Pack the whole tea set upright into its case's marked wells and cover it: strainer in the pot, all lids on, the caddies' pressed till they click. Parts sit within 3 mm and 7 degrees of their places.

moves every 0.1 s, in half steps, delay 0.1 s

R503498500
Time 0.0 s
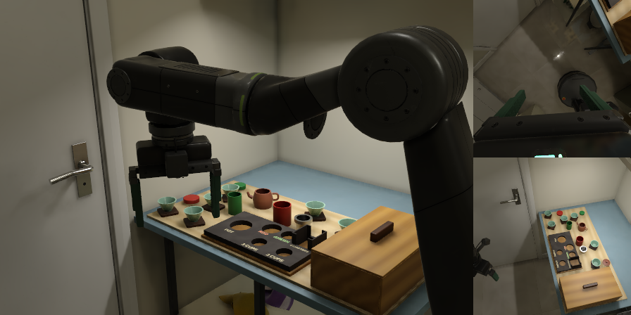C519 R473591438500600500598500522110e538525373

B501501499
B502505495
B505511490
B507517485
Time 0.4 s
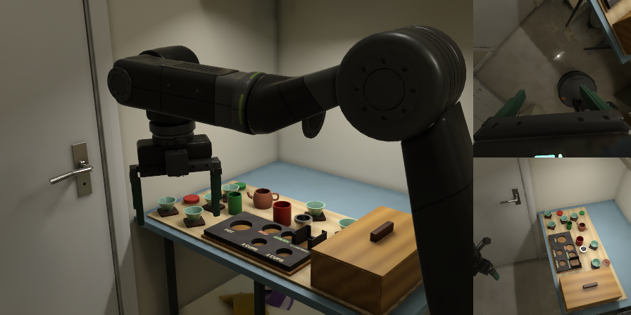C519 R473591439500600500598500521110e538525373

B510522481
B512526477
B514531472
B517536467
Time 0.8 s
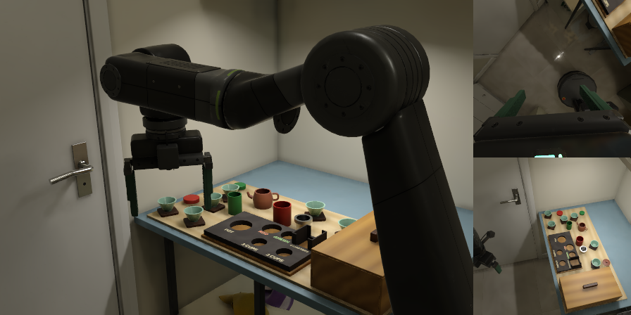C519 R468591448500600500599500515110e530525378

B519540463
B521544460
B523547457
B525551453
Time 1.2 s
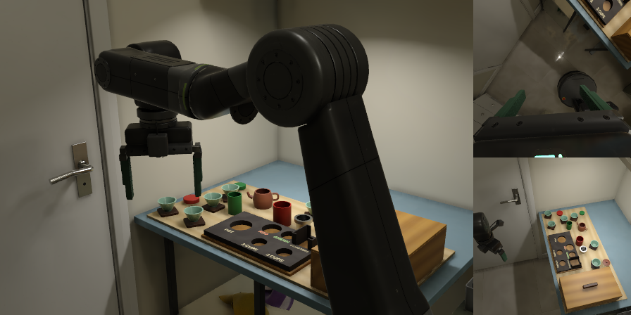C519 R463591465500600500600500503110e517525388

B526554450
B528557448
B529559446
B530561444
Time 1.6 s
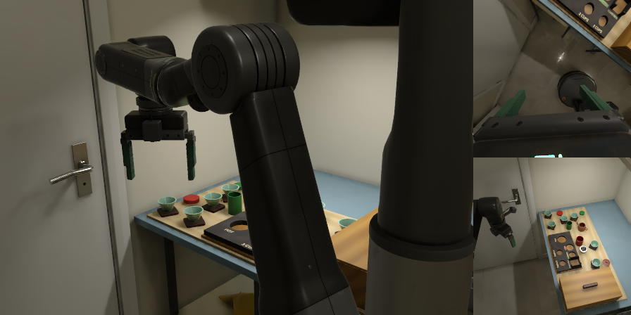C519 R459591489500600500599500487110e500525403

B531563442
B532564441
B533564440
B533565440
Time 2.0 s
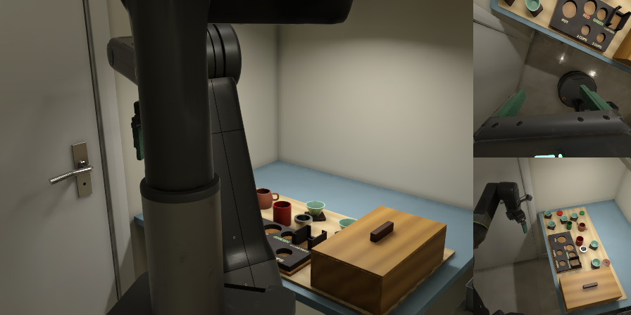C519 R459591517500600500595500470110e484525424

B532565441
B531564441
B531563442
B531562443
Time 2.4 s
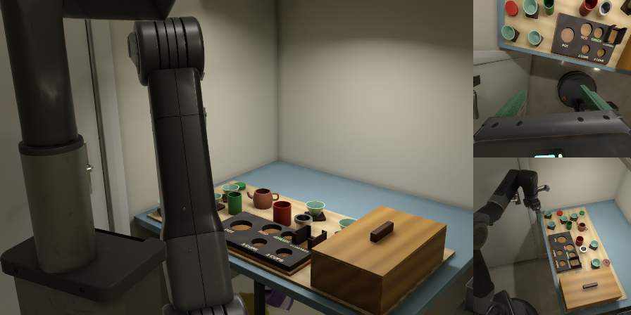C519 R464591544500600500588500453110e472525449

B530560444
B529558446
B527555449
B525552452
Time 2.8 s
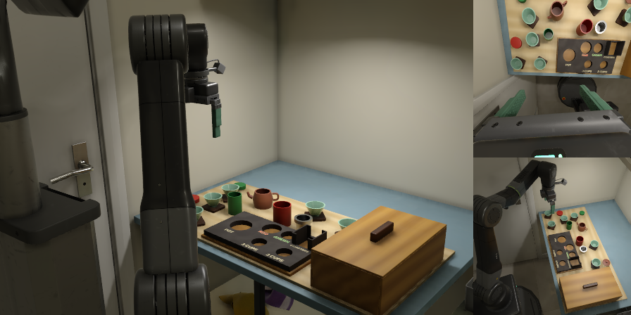C519 R473591569500600500579500439110e465525474

B524549455
B522546458
B520542462
B518538466
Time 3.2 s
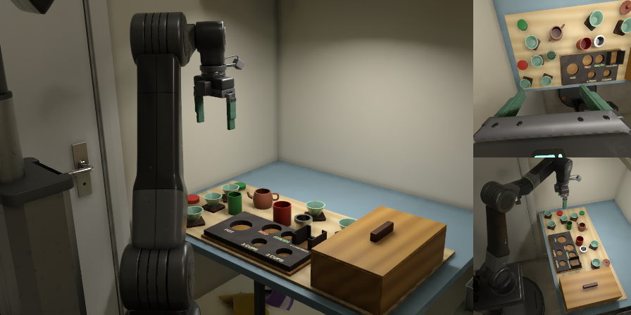C519 R484591587500600500570500428110e463525495

B515533470
B513528474
B511523479
B508519483
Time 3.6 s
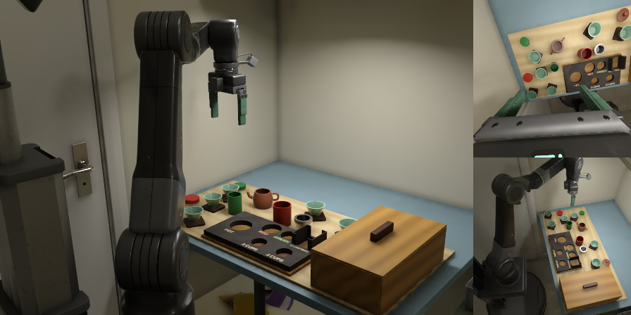C519 R492591598500600500563500423110e463525509

B506514488
B504508493
hold
hold
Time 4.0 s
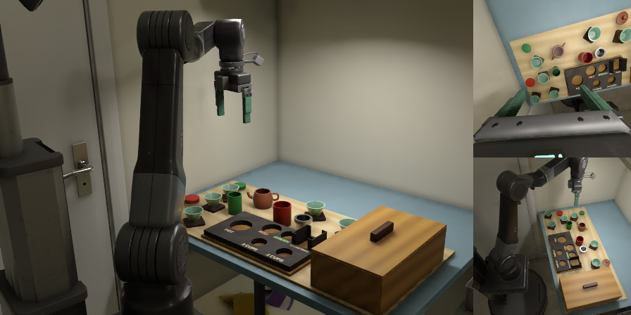C519 R495591602500600500561500421110e463525515

R498498496
hold
hold
hold
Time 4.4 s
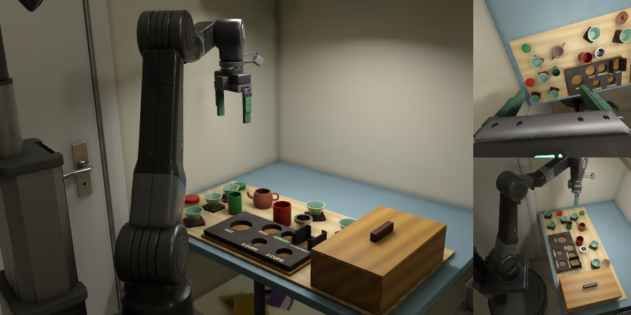C519 R495591602500600500561500421110e463525515

R500498497500500500462
R499498502500494500500
R498500509500488500500
R495502516500478500500
R493504525500468500500
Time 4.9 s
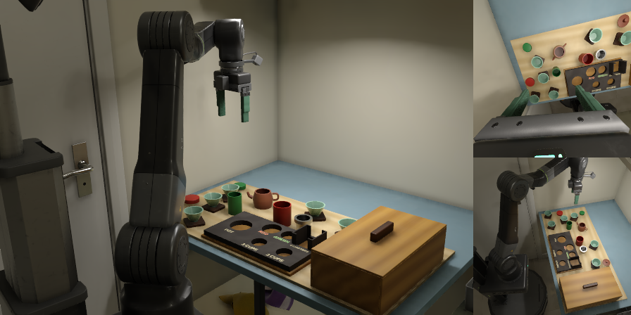C519 R494591604500600499566499425073e463526517

R493508530502464501500
R493516530500466500500
R494522528500466500500
R494532528500466500500
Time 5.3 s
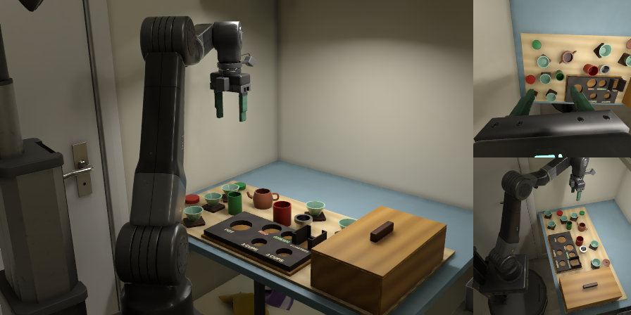C519 R493593610500600499581500442072e463529522

R493542525503468500500
R493554525503468500500
R494564521500472500500
R496574519500476500500
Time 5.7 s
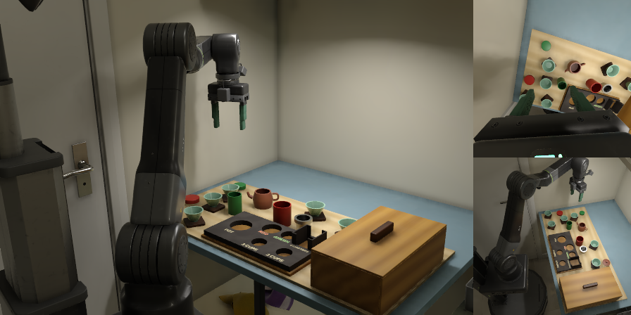C519 R491603616500600500594500465072e463532529

R496584515500480500500
R496590512500484500500
R497596508502488501500
R499596504503492500500
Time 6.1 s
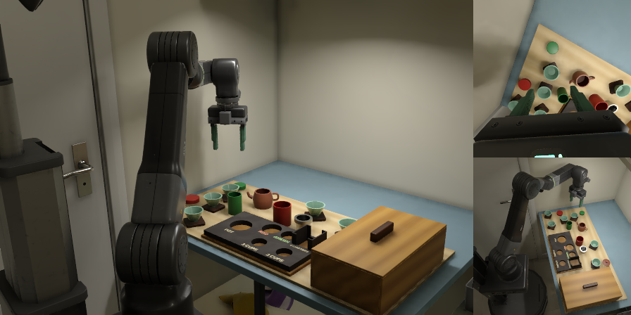C519 R490622620500600499598500480072e463537536

R500594500501496498500
R498586499500498500500
R498562499
R500536497
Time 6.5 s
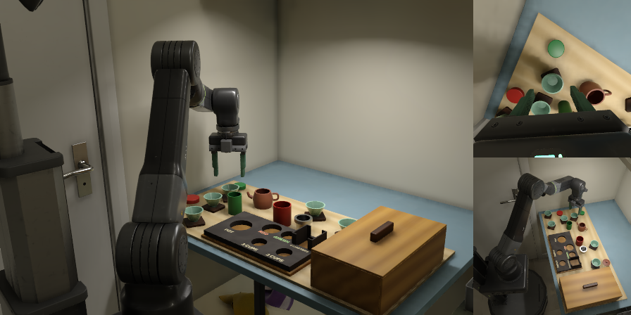C519 R490643621500600499599500484072e464543543

R500514497
hold
hold
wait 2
R500496497
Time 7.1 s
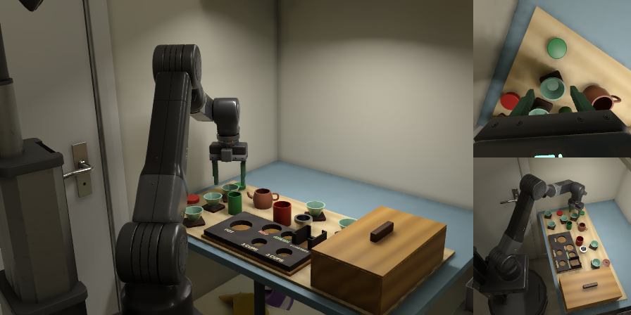C519 R490648621500600500599500484072e464545544

R501496496
R501496496
hold
hold
R500510497
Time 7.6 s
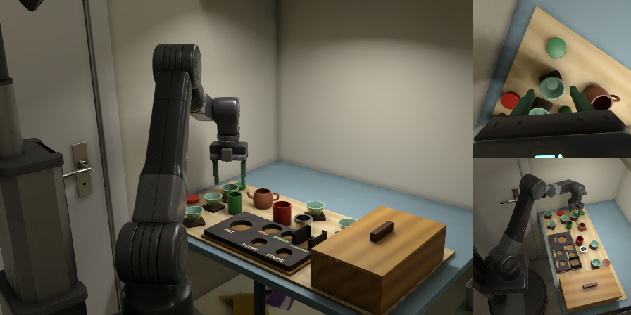C519 R490648621500600500599500484072e464544544

R501522498
R501520498
R501510498500500500478
hold
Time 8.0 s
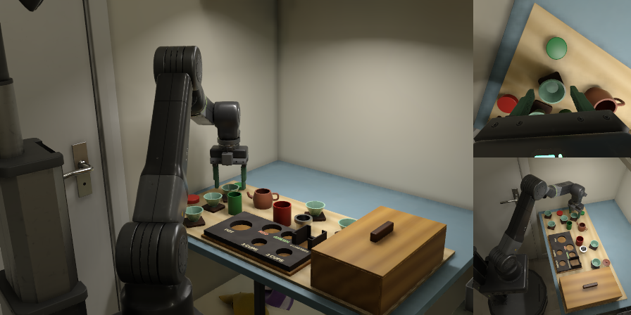C519 R490651621500600499599500484072e465546545

R500500497
R500500497
hold
hold
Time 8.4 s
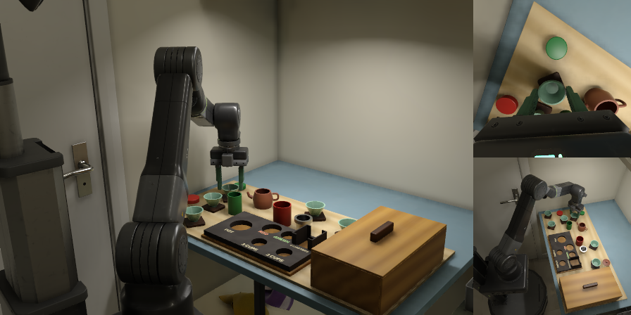C519 R490652621500600499599500484055e465546546

hold
R500498497500500500494
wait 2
R500482497
R500462490501498498500
R505438471501494498500
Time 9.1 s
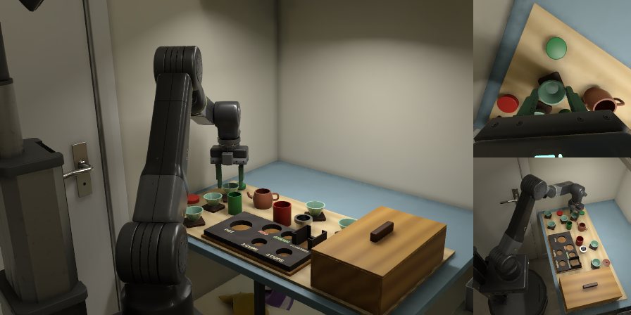C519 R491648621500600500599500485055e464544544

R509424449500490500500
R515438424500484500500
R520462404499480502500
R522482394499478502500
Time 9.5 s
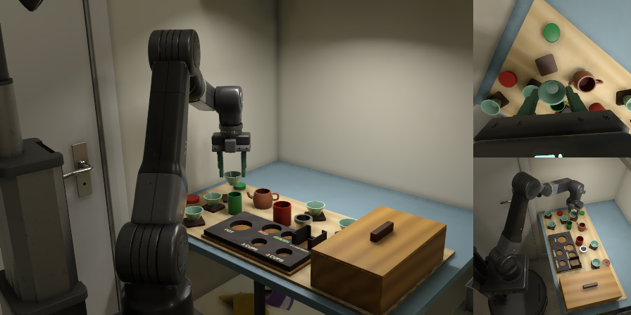C519 R493637608500600500600500494055e464536533

R524494393500478500500
R522498391500478500500
R522500391498478499500
R522502391498478499500
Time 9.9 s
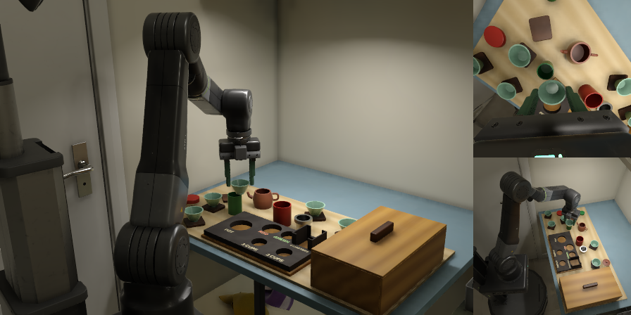C519 R499635585500600500599500511055e466526517

R521502393500478500500
R521502393500478500500
R524504393498478499500
R524510393498478499500
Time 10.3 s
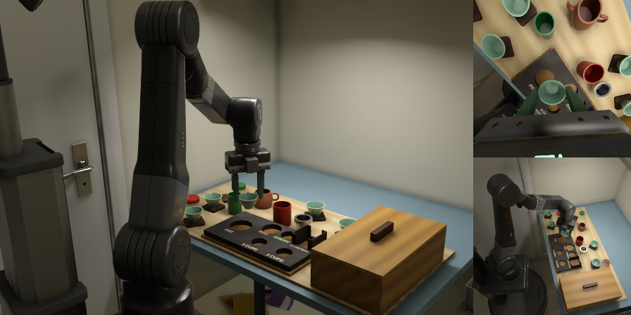C519 R504636561500600500596500528055e466520502

R523514397500478500500
R517522415500482500500
R513528437498486499500
R507532468
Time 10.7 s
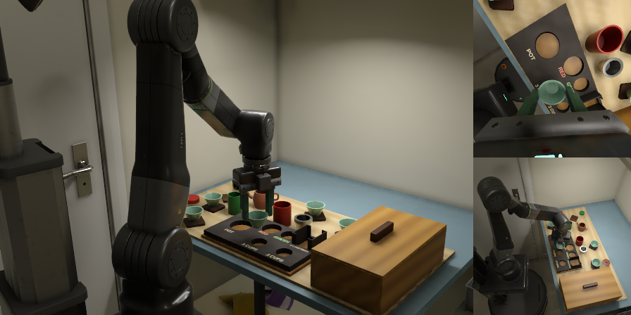C519 R508641541500600501591500542055e465517491

R503530490
R498518499
hold
R500498500
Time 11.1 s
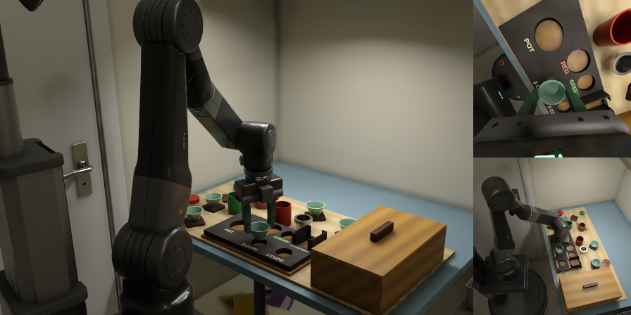C519 R509646538500600500590500544055e467518493

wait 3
R500500500
hold
R500500500
hold
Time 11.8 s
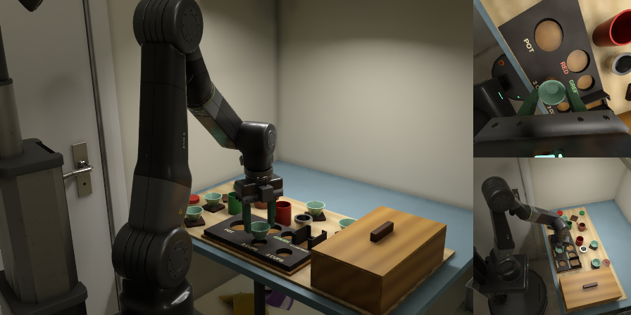C519 R509646539500600500590500544055e467518493

hold
R498508499
R498518499
R498522499
R498522499
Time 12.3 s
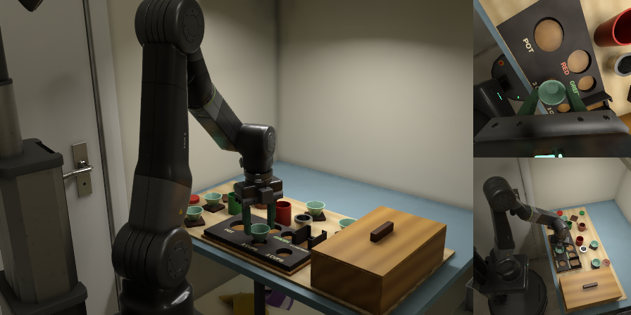C519 R509648539500600500590500544055e468519495

R500518497
R501512498500500500510
R498506499500500500508
hold
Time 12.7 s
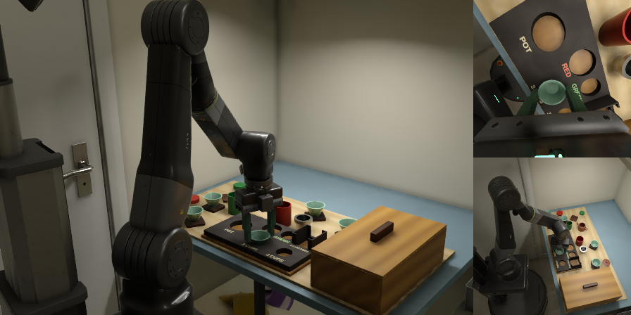C519 R509652539500600500590500544055e470520498

hold
hold
hold
hold
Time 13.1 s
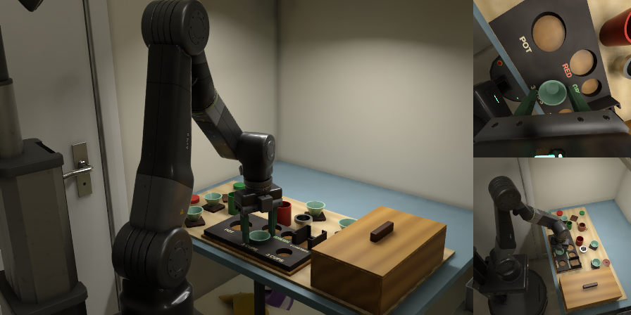C519 R509652539500600500590500544063e470520499

hold
R499482502
R497464508500500500509
R484454531
R473450559
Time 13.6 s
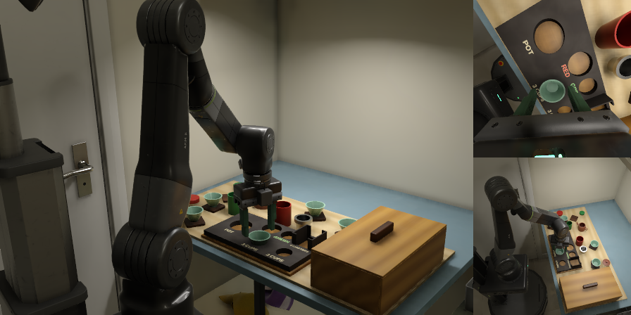C519 R508646542500600500590500544063e467518495

R462460579
R457474590
R456486595
R456492595
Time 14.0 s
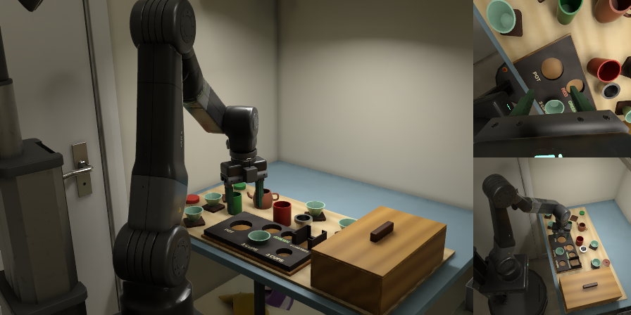C519 R499639558501600500590500544072e464519498

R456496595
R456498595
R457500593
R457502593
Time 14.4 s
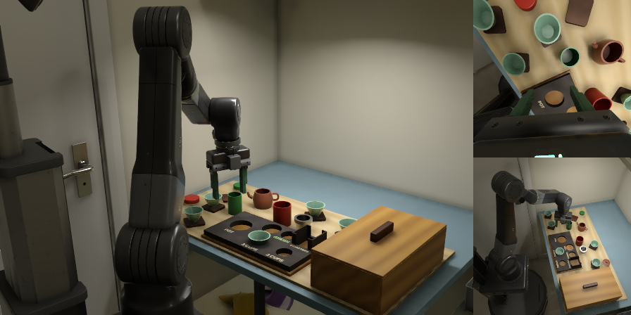C519 R488639582501600499590500544072e461524513

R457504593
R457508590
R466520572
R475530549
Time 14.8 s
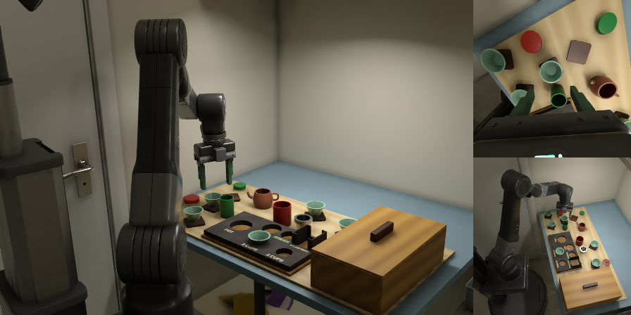C519 R479641601501600499590500544072e458531527

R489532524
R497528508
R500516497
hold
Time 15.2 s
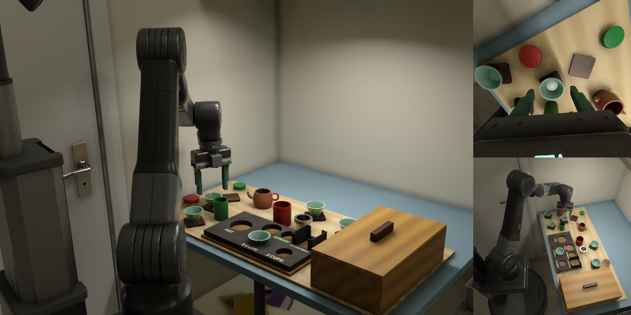C519 R477648605500600499590500544072e458535532

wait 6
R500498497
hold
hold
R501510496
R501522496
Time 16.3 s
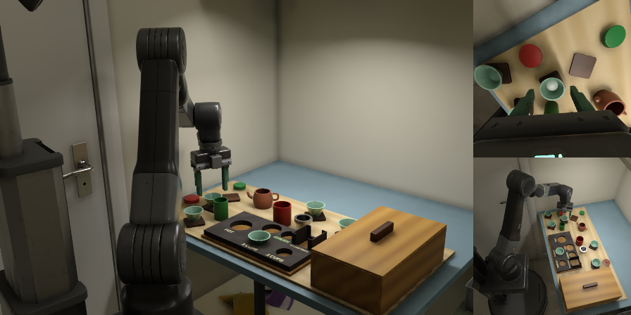C519 R477648605500600500590500544072e458535532

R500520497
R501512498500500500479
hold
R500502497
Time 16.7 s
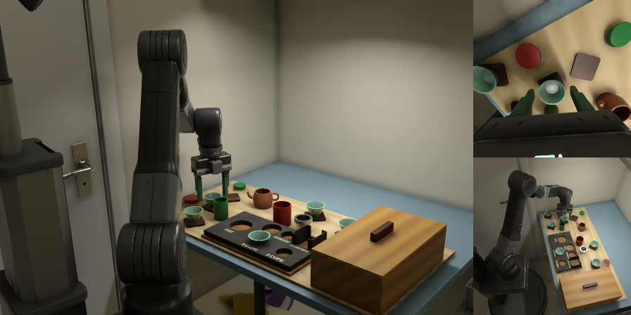C519 R477652605500600500590500544072e458536534

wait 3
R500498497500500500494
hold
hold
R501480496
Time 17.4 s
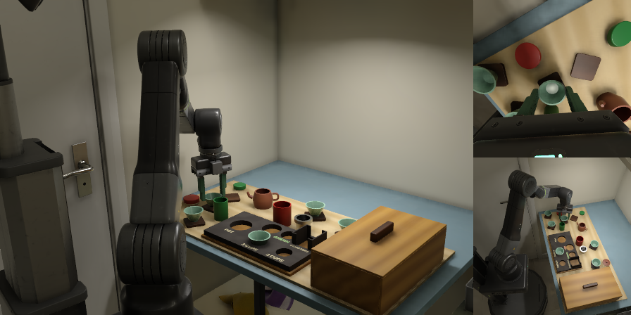C519 R477652604500600500590500544054e458536534

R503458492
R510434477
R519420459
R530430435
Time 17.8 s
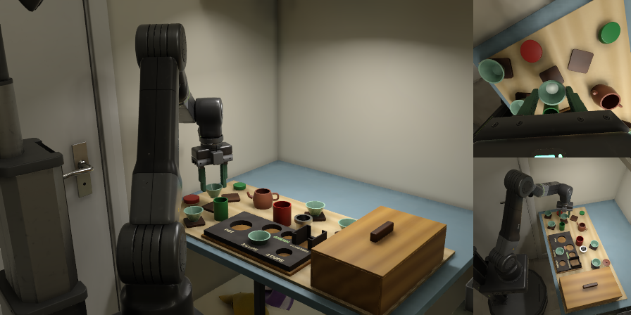C519 R480639600500600500590500544054e459530525

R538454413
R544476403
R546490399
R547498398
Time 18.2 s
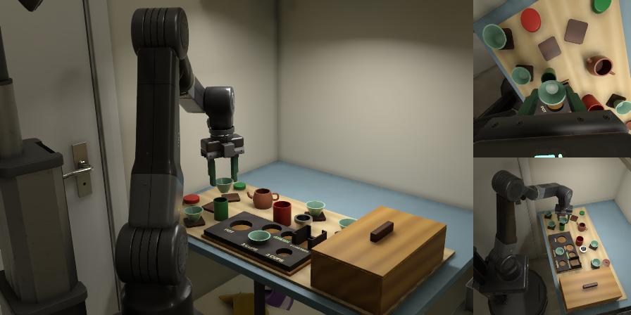C519 R489633580500600500590500544054e461522508

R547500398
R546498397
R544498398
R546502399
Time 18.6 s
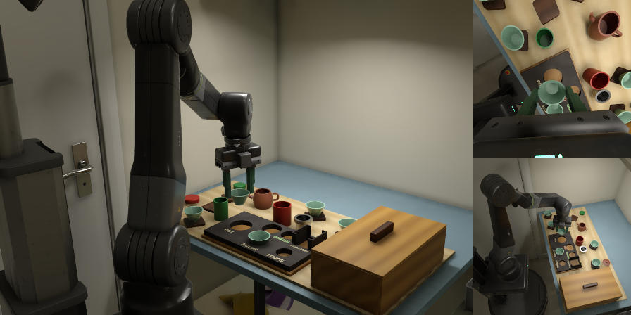C519 R498633560500600500590500544054e463519497

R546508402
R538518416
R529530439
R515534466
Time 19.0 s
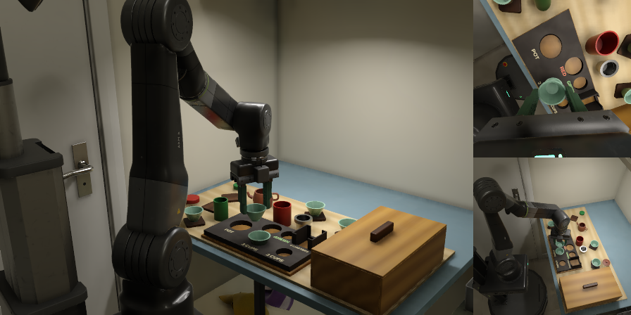C519 R508636541500600500590500544054e463517487

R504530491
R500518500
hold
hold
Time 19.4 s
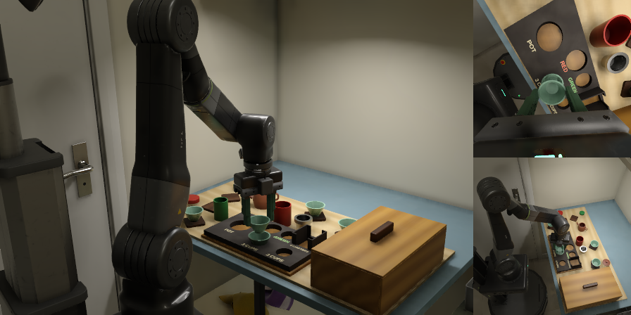C519 R509641539500600499590500544054e465517490

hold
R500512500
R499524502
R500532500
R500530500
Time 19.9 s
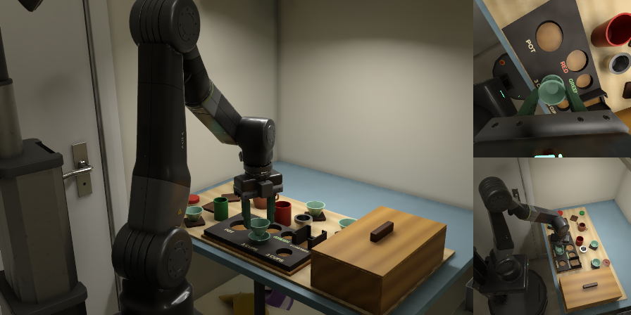C519 R509644539500600500590500544054e466518492

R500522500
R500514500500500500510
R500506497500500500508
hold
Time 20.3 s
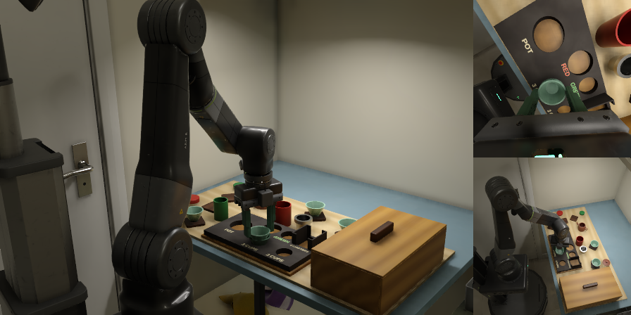C519 R509649539500600499590500544054e469519496

hold
hold
hold
hold
